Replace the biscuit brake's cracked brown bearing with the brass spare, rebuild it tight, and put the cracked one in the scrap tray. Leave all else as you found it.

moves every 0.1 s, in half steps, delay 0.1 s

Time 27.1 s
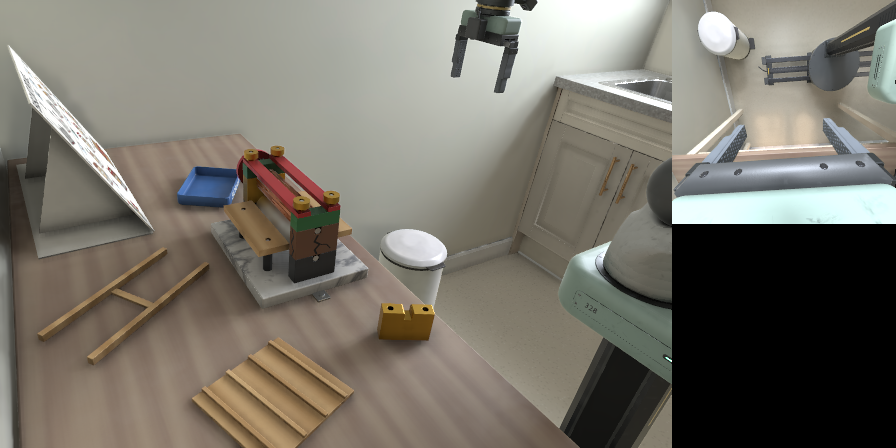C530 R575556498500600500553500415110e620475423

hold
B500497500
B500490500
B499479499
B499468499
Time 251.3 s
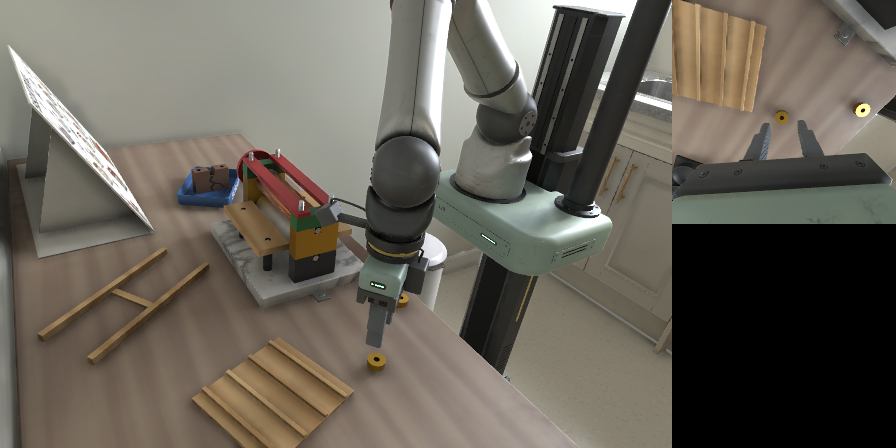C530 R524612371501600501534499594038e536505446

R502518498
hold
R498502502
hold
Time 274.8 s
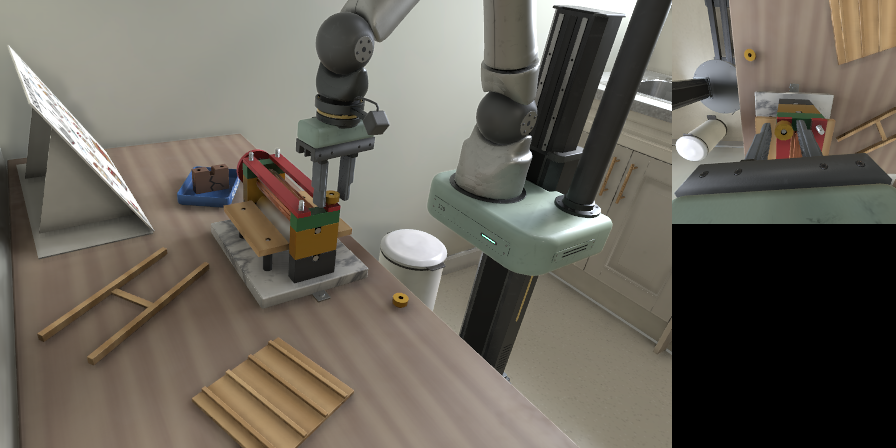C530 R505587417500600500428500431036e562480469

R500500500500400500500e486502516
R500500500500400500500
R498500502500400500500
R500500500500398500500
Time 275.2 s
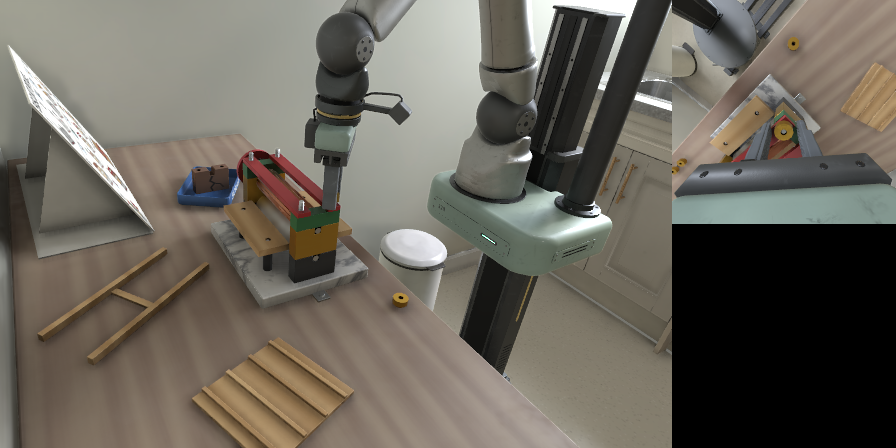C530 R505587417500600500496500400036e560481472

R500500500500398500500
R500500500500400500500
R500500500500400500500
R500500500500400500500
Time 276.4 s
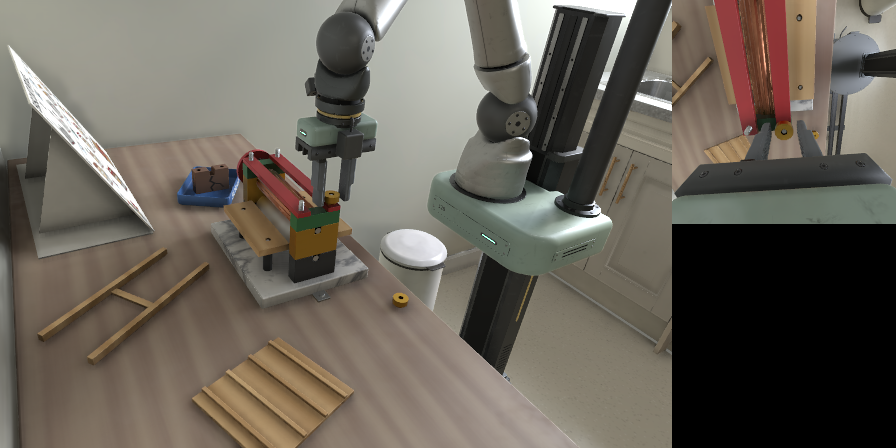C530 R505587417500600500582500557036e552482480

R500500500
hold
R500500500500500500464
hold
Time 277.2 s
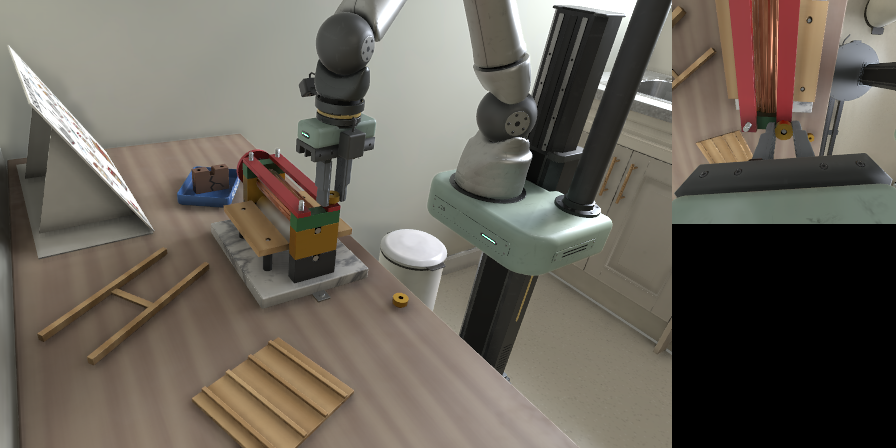C530 R505587417500600500579500562023e551482480

R500500500500580500500
R500500500500596500500
R500500500500600500500
R500500500500600500500
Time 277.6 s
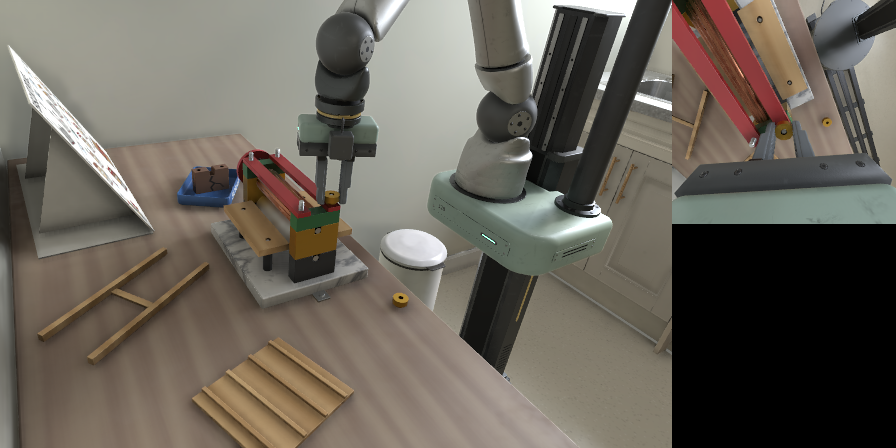C530 R505587417500600500600500507023e554482478

R500500500500600500500
R500500500500600500500
R500500500500600500500
R500500500500600500500
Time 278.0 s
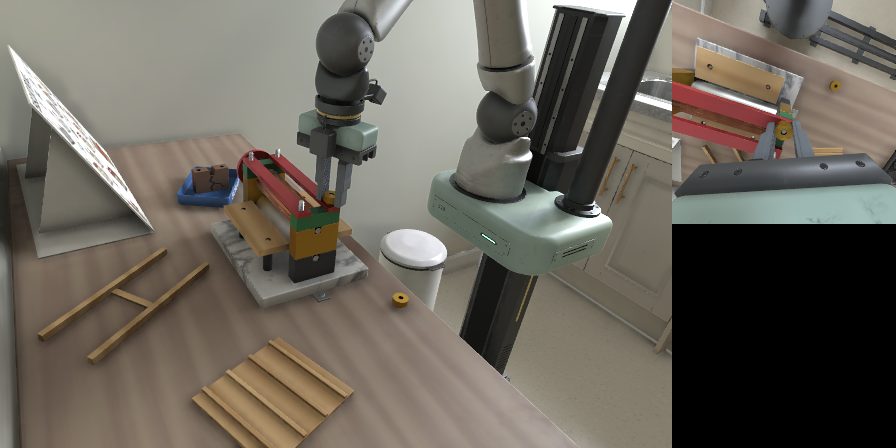C530 R505587417500600500577500436023e557481474

R500500500500600500500
R500500500500600500500
R500500500500600500500
R500500500500598500500
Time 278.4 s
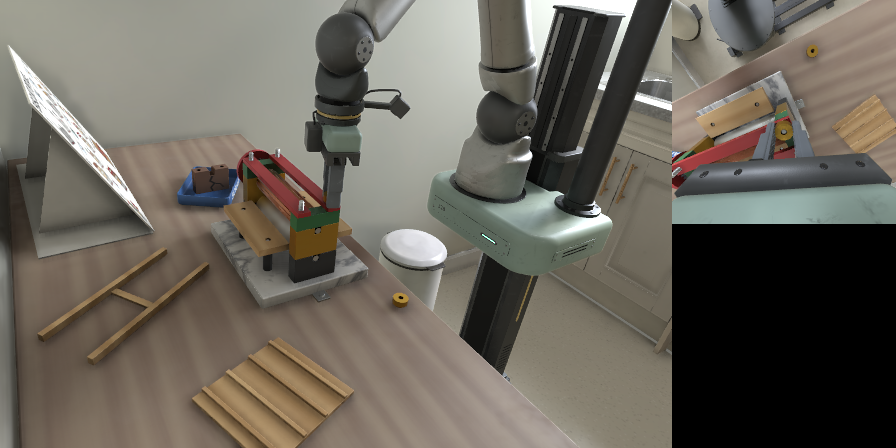C530 R505587417500600500511500401023e559481472

R500500500500600500500
R500500500500600500500
R500500500500596500500
R500500500500570500500
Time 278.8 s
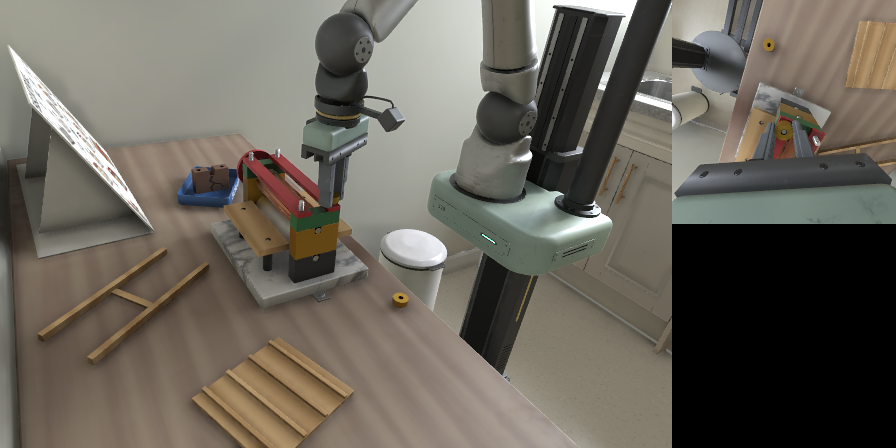C530 R505587417500600500441500419024e561480469

R500500500500540500500
R500500500500520500500
hold
hold
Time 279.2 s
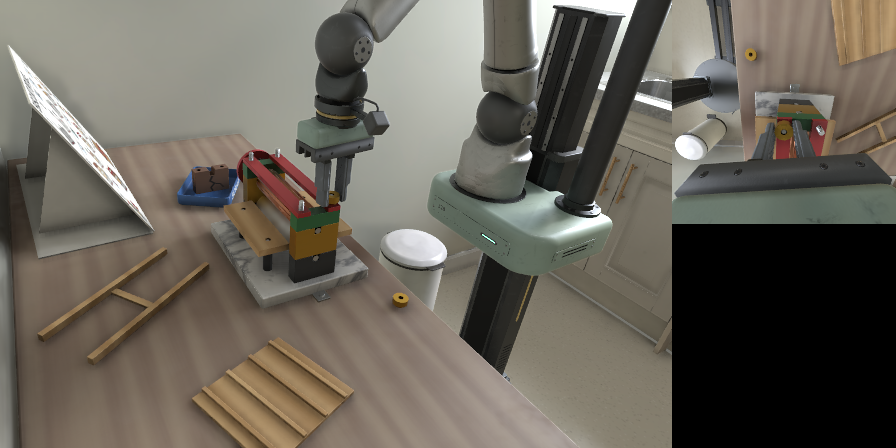C530 R505587417500600500422500437025e562480468

R500500500500502500513
hold
hold
hold
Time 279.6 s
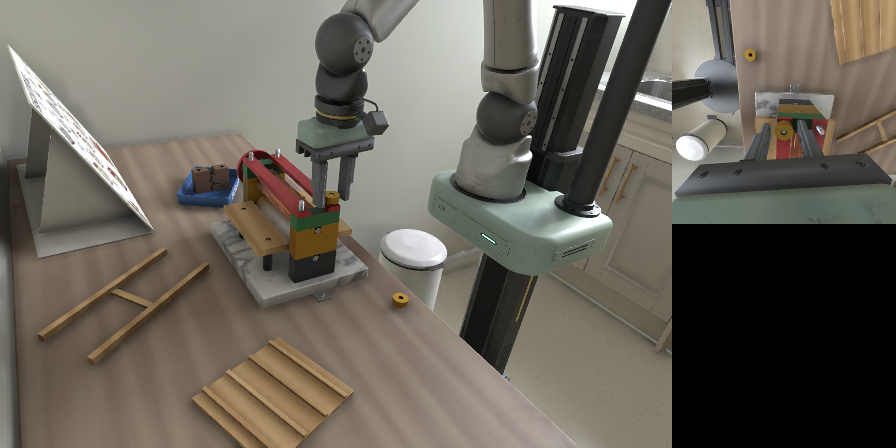C530 R505587417500600500422500438037e562480468

R500498500
R500488500
R500472500500498500500
R504450498500490500500
R509440495500478500500
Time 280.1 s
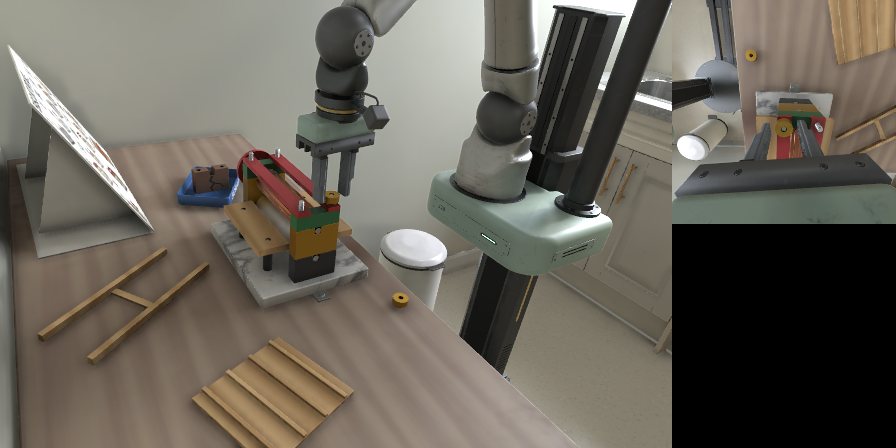C530 R505584417500600500422500438037e563480469

R519458492500454500500
R529488488500434500500
R534514484500422500500
R534532484500418500500
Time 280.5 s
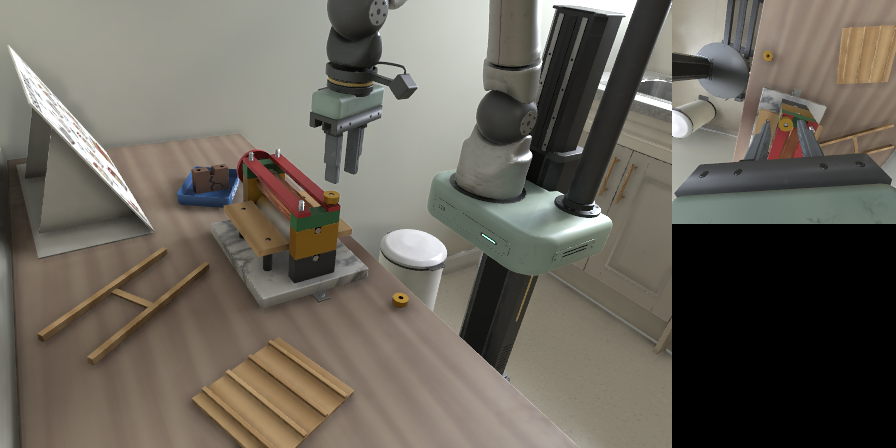C530 R509575415500600500446500416037e568478472

R534544484500416500500
R534550484500416500500
R536554483500416500500e479508493
R536558483500416500500
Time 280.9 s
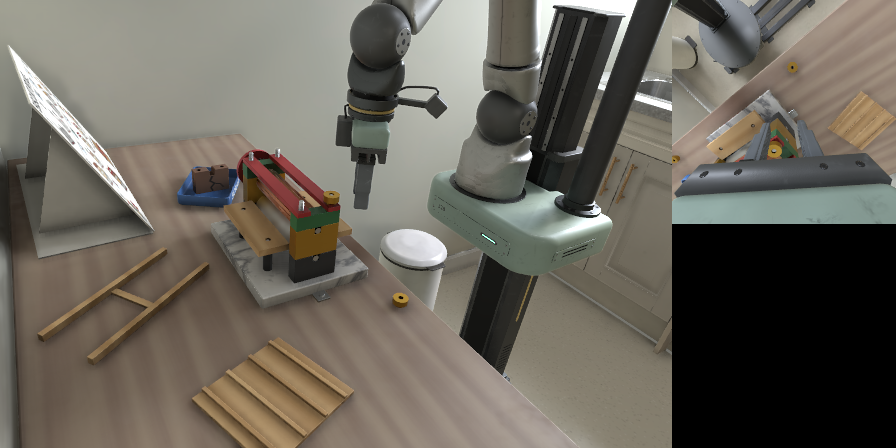C530 R516584412500600500507500400037e566478471

R534560484500416500500
R534562482500416500500
R534566484500416500500
R534568484500416500500
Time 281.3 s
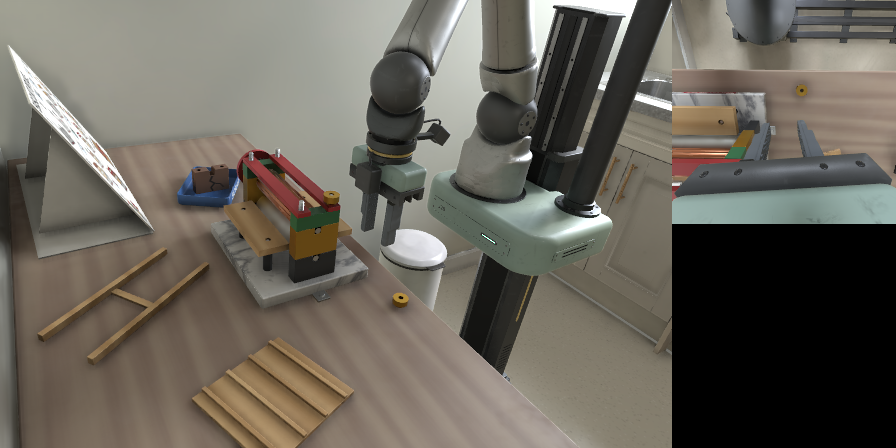C530 R524598408500600500566500425037e560481467

R534564484500422500500
R530558486500430500500
R523546489500446500500
R515532492500464500500
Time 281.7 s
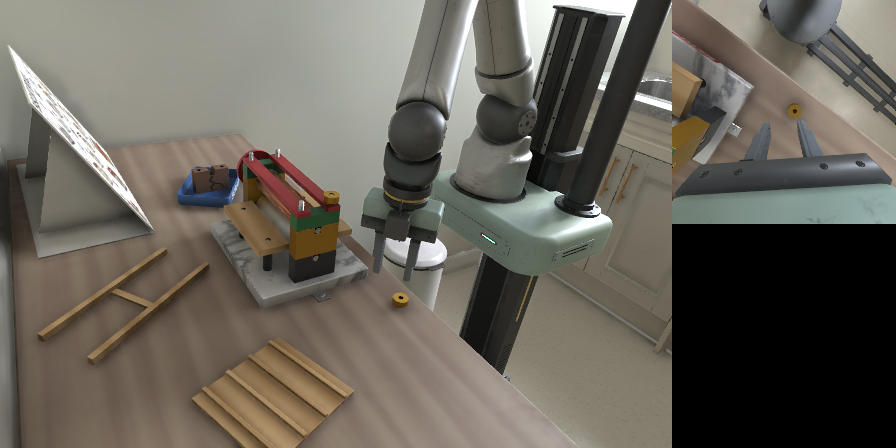C530 R532612405500600500597500475037e553486461

R510518497500478500500
R506510497498488500500
hold
R500502500500498500500
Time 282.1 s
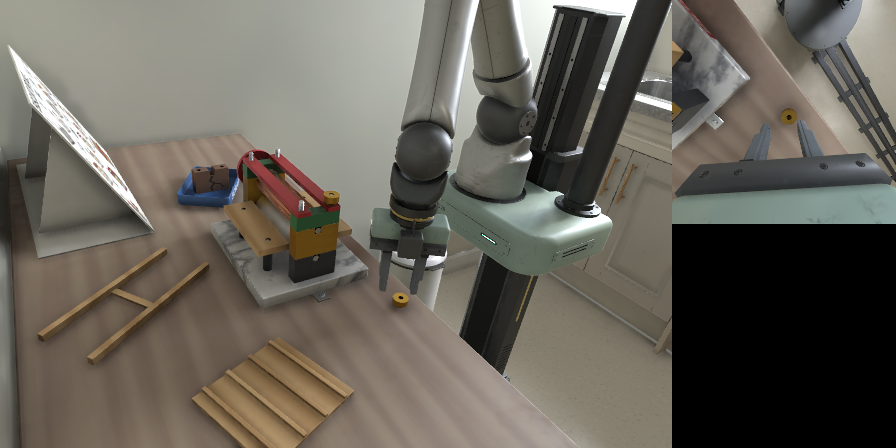C530 R534617403500600500600500495037e550488459

hold
hold
R505510505
R509520509
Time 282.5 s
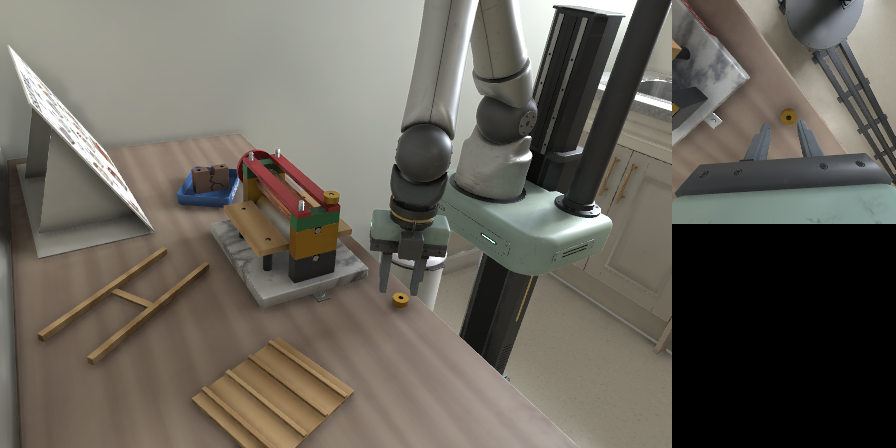C530 R534617403500600500600500496037e550489459

R511528507
R506530503
R502526502
R502516502
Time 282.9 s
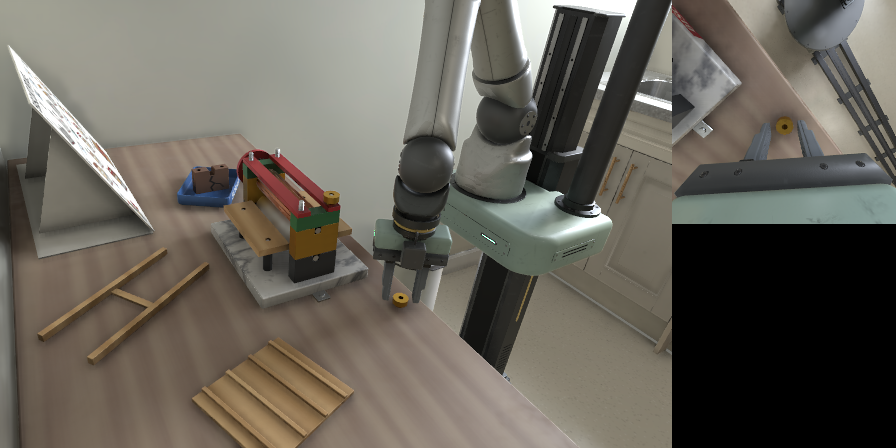C530 R536623405500600500600500496037e549490456

R500508500
R500502500
R500500500
R500500500500500500462
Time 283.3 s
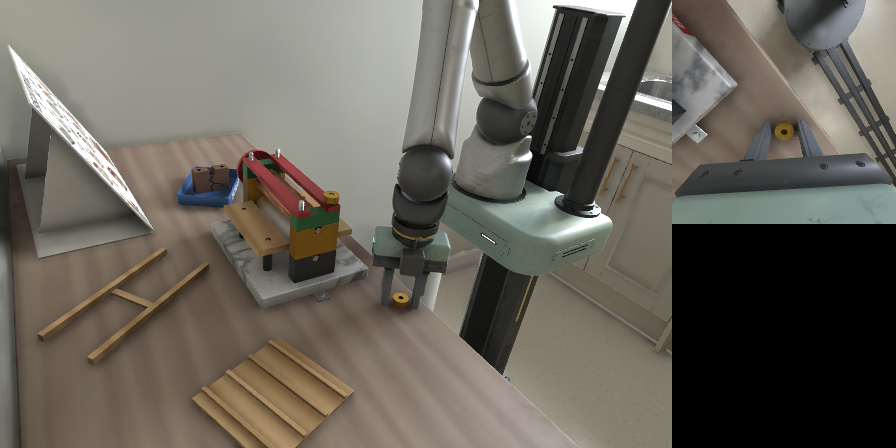C530 R536625405500600500600500496037e548492454

R500500500
hold
hold
hold
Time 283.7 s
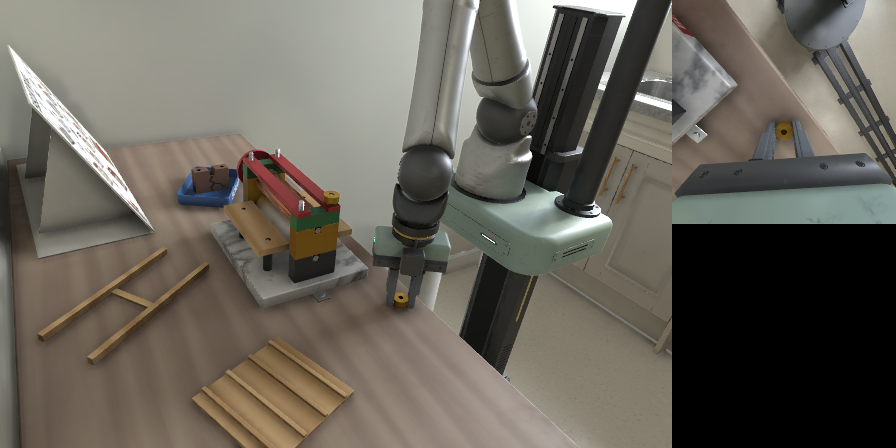C530 R536625405500600500600500496023e548491454

hold
R498486500
R496470501500496500500
R486448502500484500500
R476432503500468500500
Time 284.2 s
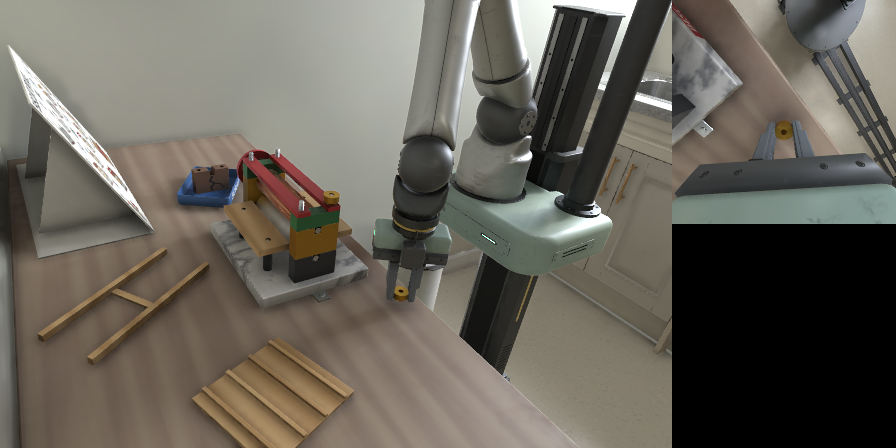C530 R535620405500600500600500499023e549490457

R463420507500452500500
R452414506502440500500
R448414507502432500500
R444418507500426500500
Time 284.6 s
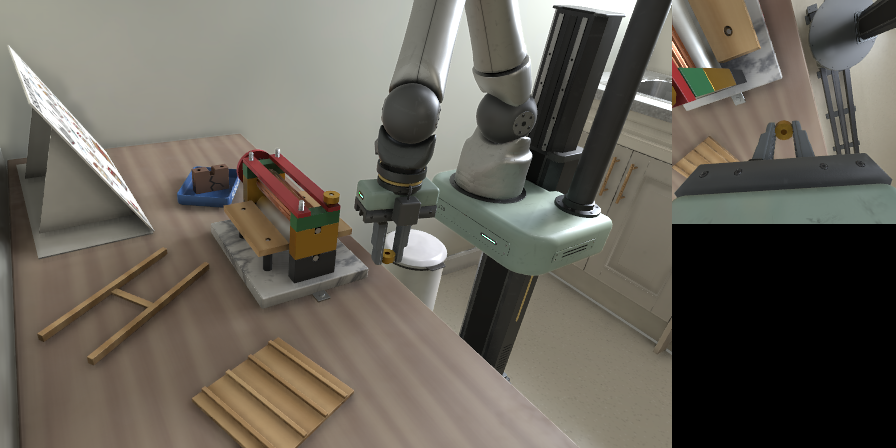C530 R526602406500600500593500537023e551485469

R441420510500422500500e488496548
R439424508500420500500e481502543
R437430508500418500500e480506533
R437436508500416500500
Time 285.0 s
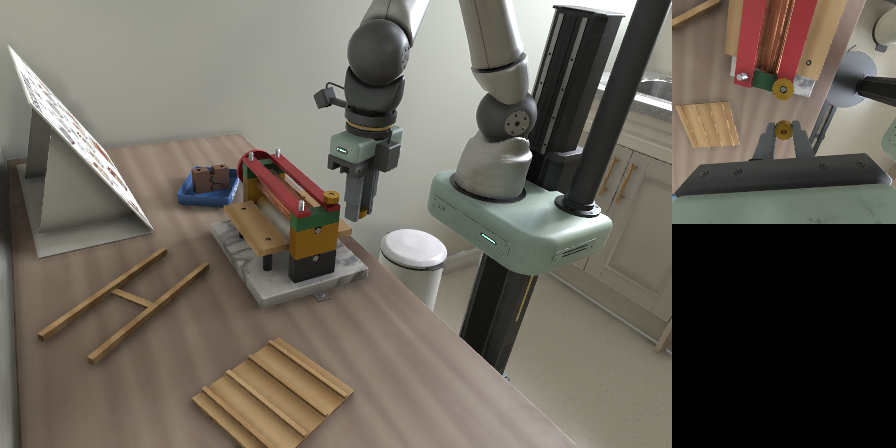C530 R513585408500600500556500583023e549484479

R435448510500416500500
R437462508500418500500
R444486507500426500500
R452510506500438500500
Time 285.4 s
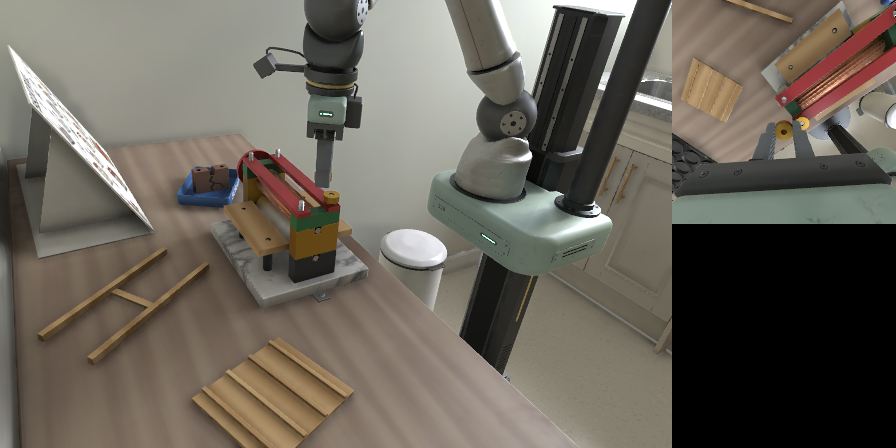C530 R499574410500600500497500600023e542487485

R468530504500458500500
R486538500500480502500
R498530500500492502500
R500518500
